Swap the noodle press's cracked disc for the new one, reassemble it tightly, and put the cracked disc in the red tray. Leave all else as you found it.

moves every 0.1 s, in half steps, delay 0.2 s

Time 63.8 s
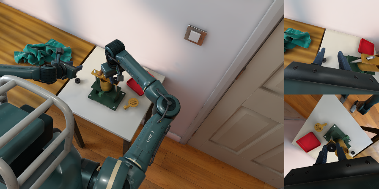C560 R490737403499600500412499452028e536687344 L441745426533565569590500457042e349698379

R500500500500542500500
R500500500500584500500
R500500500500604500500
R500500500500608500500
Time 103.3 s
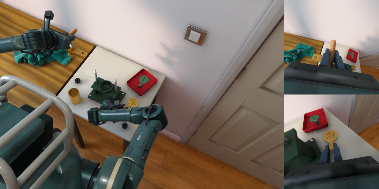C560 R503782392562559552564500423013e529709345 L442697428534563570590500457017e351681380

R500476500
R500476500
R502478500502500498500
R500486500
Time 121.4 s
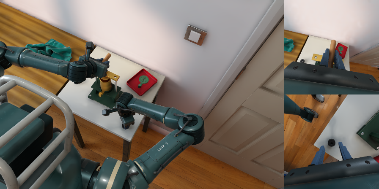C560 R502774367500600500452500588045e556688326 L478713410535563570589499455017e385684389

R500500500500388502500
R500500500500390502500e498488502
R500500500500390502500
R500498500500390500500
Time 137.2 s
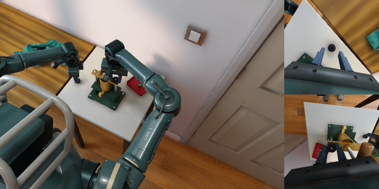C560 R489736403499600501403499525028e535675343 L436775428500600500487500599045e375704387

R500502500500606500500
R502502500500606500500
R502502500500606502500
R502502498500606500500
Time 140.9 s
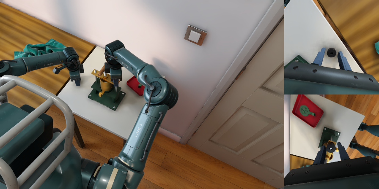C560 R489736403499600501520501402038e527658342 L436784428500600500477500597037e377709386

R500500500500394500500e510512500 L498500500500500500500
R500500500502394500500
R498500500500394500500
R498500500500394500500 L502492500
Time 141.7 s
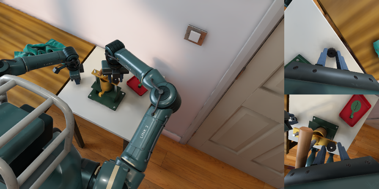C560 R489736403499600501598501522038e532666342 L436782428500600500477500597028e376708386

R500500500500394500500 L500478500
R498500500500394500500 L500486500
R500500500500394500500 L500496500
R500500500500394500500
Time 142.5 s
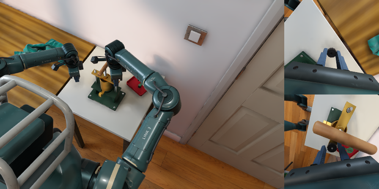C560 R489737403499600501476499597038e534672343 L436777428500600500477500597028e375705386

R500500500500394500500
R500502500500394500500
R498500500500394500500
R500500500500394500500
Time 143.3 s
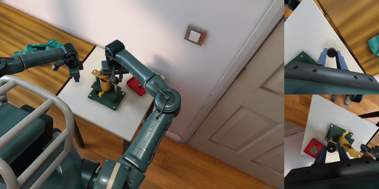C560 R489737403499600501402499479030e535676343 L436777428500600500477500597028e375706386

R498500500500582500500
R498500500500602500500
R498500500500606500500
R500500500500606500500
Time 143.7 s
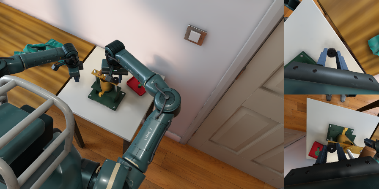C560 R489737403499600501401499514028e535676343 L436777428500600500477500597028e375706386

R500500500500606500500e496486500
R500500500500606500500
R502500500500606500500
R502500500500606500500
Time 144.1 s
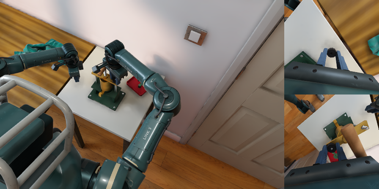C560 R489737403499600501441499581028e534674343 L436777428500600500477500597028e375705386

R502500498500608500500
R502500498500608500500e496484498
R502500498500606500500
R502500496500606500500
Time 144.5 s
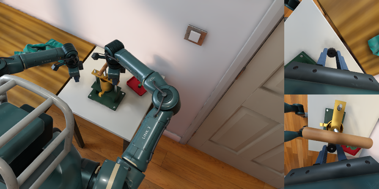C560 R489737403499600501517499599028e533672343 L436777428500600500477500597028e375705386

R502500496500606500500
R502500496500606500500
R502500496500606500500e494480496
R502500494500606500500
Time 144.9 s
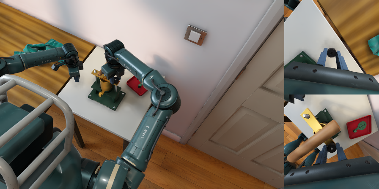C560 R489737404499600501583500556028e532669343 L436777428500600500477500597028e375705386

R502500494500606500500
R502500494498606500500
R502500494498606500500
R502502494498606500500
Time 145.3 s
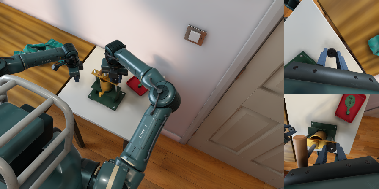C560 R489737404499600502598501480028e531665342 L436777428500600500477500597028e375706386

R502502494498606502500e492480496
R500502494500606502500
R500502494500606500500
R500502496500606500500
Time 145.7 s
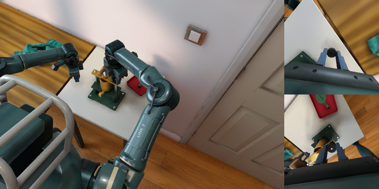C560 R489737403499600501554502416028e529662342 L436777428500600500477500597028e375705386

R502502496500606500500
R502502496500606500500
R502502496500600500500
R502502498500562500500
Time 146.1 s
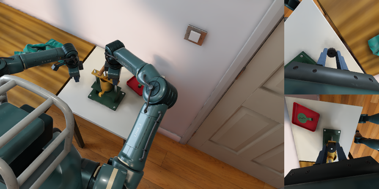C560 R489737403499600501477501403028e526658342 L436777428500600500477500597028e375705386

R502502498500522500500
hold
hold
R502502498500502500510 L496480496500506500500
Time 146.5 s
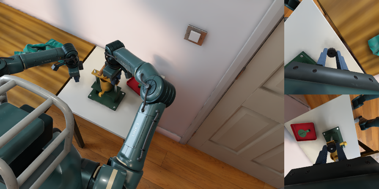C560 R489737403499600501442500418028e524655342 L436777428500600500477500597028e375705386

R502502498500496500500 L494458490500512500500
R502502498500456500500 L490436486500516500500
R502502498500416500500 L488424484498520502500
R500502498500396500500 L488434486498518502500
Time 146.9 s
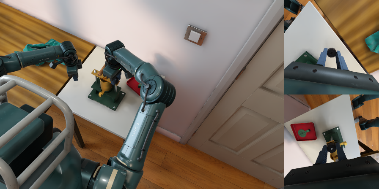C560 R489737403499600501446500416028e524655342 L435771427501600500483500599028e373703386

R500502498500392500500e514518502 L492456490500512500500
R500500500500392500500 L496478496500506500500
R500498500500394500500
R500500500500394500500
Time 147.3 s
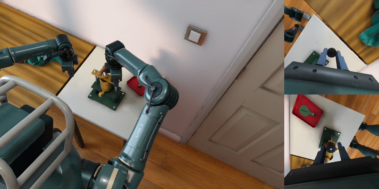C560 R489737403499600501519501402038e527659342 L433758424500600500494500600028e368697386

R500500500500394500500
R498500500500394500500e508514502
R498500502500394500500
R500500500500394500500
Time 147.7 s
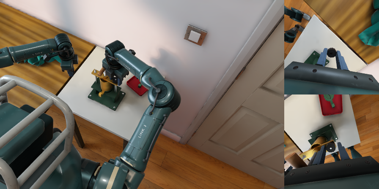C560 R489737403499600501584501445038e530663342 L433758424500600500494500600028e368697386

R500500500500394500500
R500500500500394500500
R498502500500394500500e504510500
R500500500500394500500
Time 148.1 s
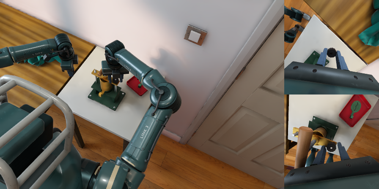C560 R489737403499600501597501522038e532667342 L433758424500600500494500600028e368697386

R500500500500394500500
R500500500500394500500
R500500500500396500500
R500500500500396500500
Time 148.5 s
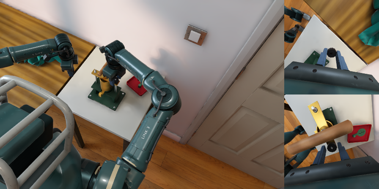C560 R489737403499600501552500586038e533669343 L433758424500600500494500600028e368697386

R500500500500394500500e502504500
R500500500500394500500
R498500500500394500500
R500500500500394500500
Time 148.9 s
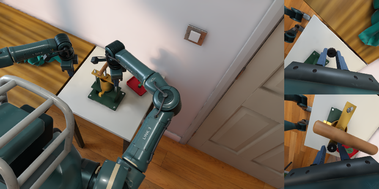C560 R489737403499600501475499597038e534672343 L433758424500600500494500600028e368697386

R500500500500394500500
R500500500500394498500
R498500500500394498500
R498500500500394500500
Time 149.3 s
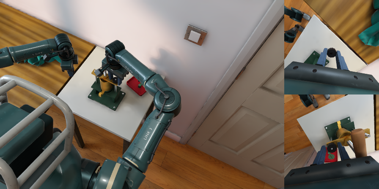C560 R489737403499600501413498549038e535675343 L433758424500600500494500600028e368697386

R500500500500402500462e500500500
R500500500500434500500
R500500500500478500500
R498500500500536500500
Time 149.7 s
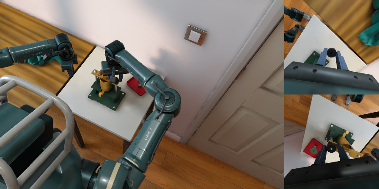C560 R489737403499600501402499478030e535676343 L433758424500600500494500600028e368697386

R498500500500582500500
R498500500500604502500
R498500500500608500500
R500500500500608500500
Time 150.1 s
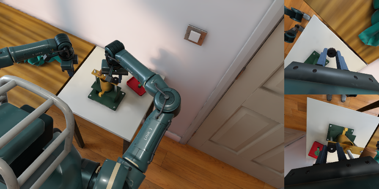C560 R489737403499600501401499513028e535676343 L433758424500600500494500600028e368697386

R500500500500608502500
R500500500500608502500e498486498
R500500500500606500500
R502500500500608500500
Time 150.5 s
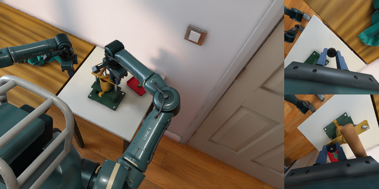C560 R489737403499600501441499581028e534674343 L433758424500600500494500600028e368697386

R502500498500608500500
R502500498500608500500
R502500498500608500500
R502500496500606500500e496482498
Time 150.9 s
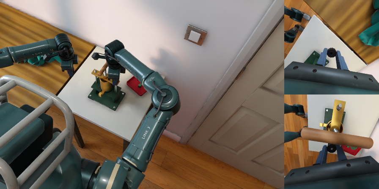C560 R489737403499600501518500598028e533672343 L433758424500600500494500600028e368697386

R502500496500606500500 L500500498
R502500496500608500500
R502500496500608500500
R502500494500608500500
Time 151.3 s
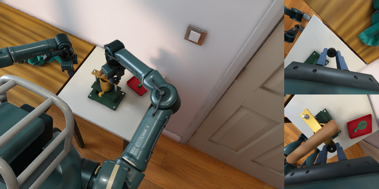C560 R489737404499600501584501555028e532669343 L433758424500600500494500600028e368697386

R502500494500608500500
R502502494498608500500e490480498
R502502494498606500500
R502502494498606500500
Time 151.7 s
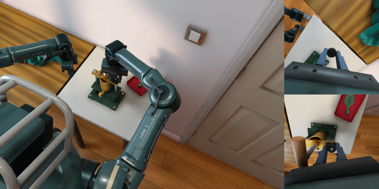C560 R489737404499600502597502476028e531666342 L433758424500600500494500600028e368697386

R502502494498600500500
R500502494498562500500
R500502496498522502500
hold
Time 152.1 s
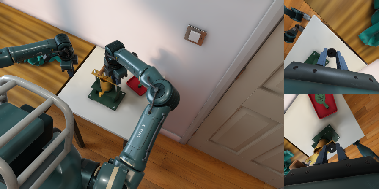C560 R489737403499600502555502417028e529662342 L433758424500600500494500600028e368697386

hold
R500502496498536500500
R500502496500572500500
R500502496500584500500
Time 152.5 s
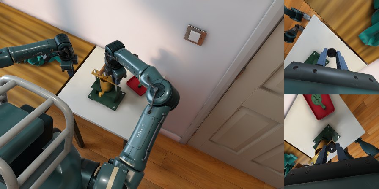C560 R489737403499600501549502413028e529662342 L433758424500600500494500600028e368697386

R500502496500584500500
R502502496500586500500
R502502496500580500500
R502502498500550500500
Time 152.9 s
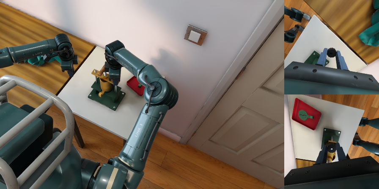C560 R489737403499600501488501401028e527659342 L433758424500600500494500600028e368697386

hold
R502502498500504500500
hold
hold
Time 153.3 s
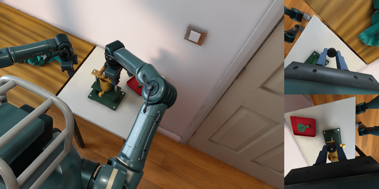C560 R489737403499600501458501409028e525657342 L433758424500600500494500600028e368697386

R502502498500500500510
R502502498500494500500
R500500500500460502500e504502500
R498500500500420500500
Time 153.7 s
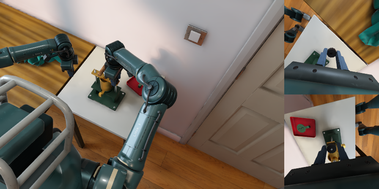C560 R489737403499600501458501409038e525657342 L433758424500600500494500600028e368697386

R498500500500402500500
R500500500500400500500
R500498500500400500500
R500500500500398500500
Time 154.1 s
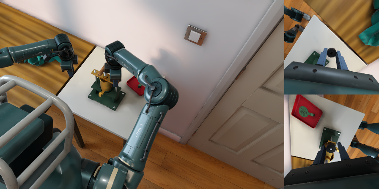C560 R489737403499600501515501401038e527659342 L433758424500600500494500600028e368697386

R500500500500400500500
R500500500500400500500
R498500500500398500500
R498502500500400500500e504510502
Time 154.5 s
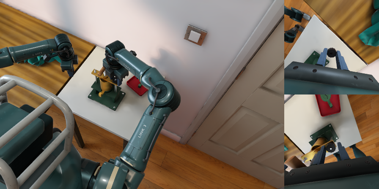C560 R489737403499600501579501438038e530663342 L433758424500600500494500600028e368697386

R500500500500400500500
R500500500500400500500
R500500500500400500500
R500500500500400500500
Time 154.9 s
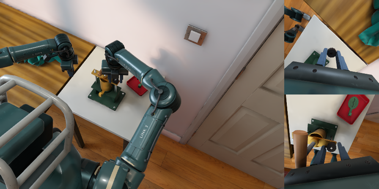C560 R489737403499600501600501510038e531666343 L433758424500600500494500600028e368697386

R500500500500398500500
R498500500500404500462
R500500500500438500500
hold
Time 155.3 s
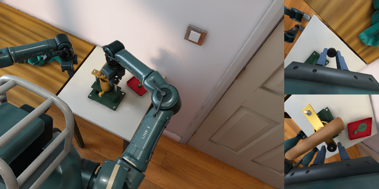C560 R489737403499600501565500576038e533670343 L433758424500600500494500600028e368697386

R498500498500526500500
R498502498500566500500e494486498
R500502498500584500500
R500502498500588500500
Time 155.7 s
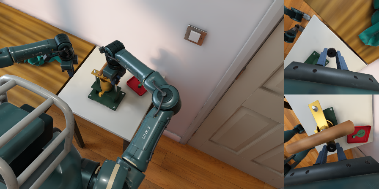C560 R489737403499600501563500578028e533671343 L433758424500600500494500600028e368697386

R500502498500592500500
R500500498500586500500
R500500500500554500500
hold
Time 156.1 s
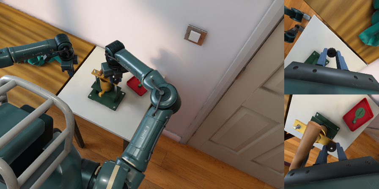C560 R489737403499600501597501525029e532668343 L433758424500600500494500600028e368697386

hold
hold
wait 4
R502500504500504500518 L508482498500502500500
L518464494
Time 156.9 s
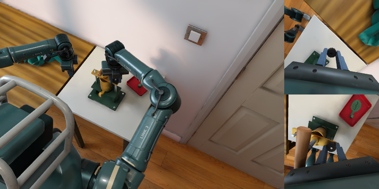C560 R489737403499600501599501511028e532667343 L433758424500600500494500600028e368697386

R500502502 L536448487500504500500
R500498498 L554438481500506500500
R500482498502502500500 L564430479500506500500
R504466502504502500500 L568432478498506500500
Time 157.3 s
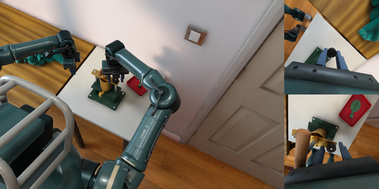C560 R489737403499600501600501510046e532667343 L438750422500600500497500600028e370694387

R516464506514500498500 L570432478498506500500
R528472507524500495500 L572434478500506500500
R536486509530500495500 L570440478500506500500
R536498511534500497500e539482465 L562454481500506500500
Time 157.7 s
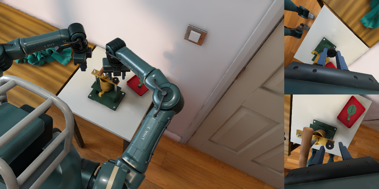C560 R492731404500600508600499509046e534664340 L453734417500600499501501600028e382688389

R536506513534500495500e535484465 L540488489500506500500
R534508513534500495500e531490469 L518516496500506500500
R532510513534500495500 L504520500
R534510513534500495500
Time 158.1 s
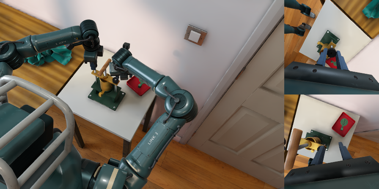C560 R500730406504594533599493508046e542660333 L464728414499600499506501600028e394683389

R534510515534500495500
R534508515534500495500
R532510515534500495500
R530508513534500497500
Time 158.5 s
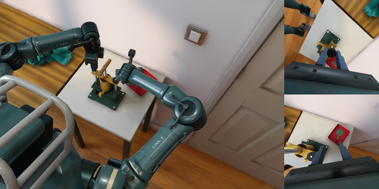C560 R507732410508582556599487505046e548660327 L465730414500600499507501600028e395684389

R526508511530500497500
R522506511526500495500e522528487
R514502508516500498500e510514494
hold
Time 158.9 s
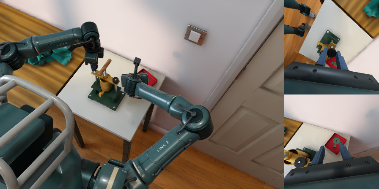C560 R514734412510567574599484501046e555666323 L465730414500600499507501600028e395684389

hold
hold
L500510500502494500500
L500520500502488500500
L500520502
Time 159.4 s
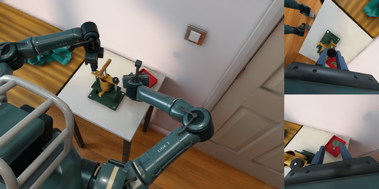C560 R515734413511563577599483500046e556668322 L465730414500600499507501600028e395684389

L500518502
L500516500
L500512500
L500510500500498500500
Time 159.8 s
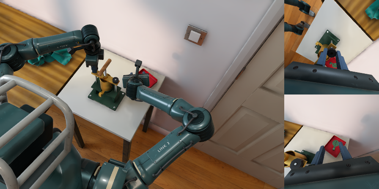C560 R515734413511563577599483500046e556668322 L465734414500600500501500600028e394686389

hold
hold
hold
L500504500
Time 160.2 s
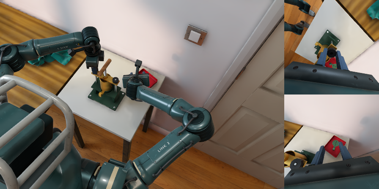C560 R515734413511563577599483500046e556668322 L465735414500600500501500600028e394687389

L500510500
L500512500
L500508500500508500500
L500504500500546500500
L500504500500586500500
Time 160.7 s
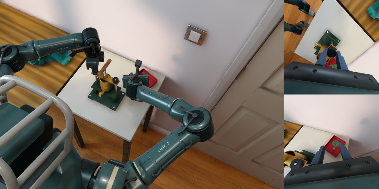C560 R515734413511563577599483500046e556668322 L465737414500600500501500600028e394688389

L500504502500604500500
L500504502500610500500
L500504502502610500500
L500504502502610500500
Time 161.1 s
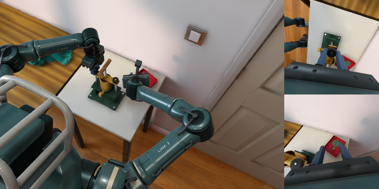C560 R515734413511563577599483500046e556668322 L464737414500600500551500586028e394688389

L500504502500610500500
L500504502500608500500
L500504502500608500500
L500504502500610500500
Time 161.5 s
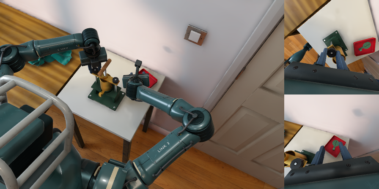C560 R515734413511563577599483500046e556668322 L464737414500600500598500521028e394687389

L502504502500610500500
L502504502500610500500
L502504502500610498500
L502504502500608500500
